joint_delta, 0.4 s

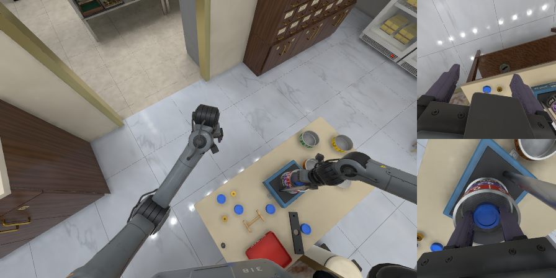R joints 41 85 -86 114 -49 -20 -51, 257 -446 136, 0 0 -100, -30 -95 0, 46. L joints 23 -8 -40 91 21 -115 20, 462 -28 261, 0 0 -100, 0 -100 0, 94. Torso joints 544. Base. Camera 216 -6 911, 36 -4 -93, -11 -99 0

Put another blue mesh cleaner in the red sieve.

R499499500499502499500510 B500500500
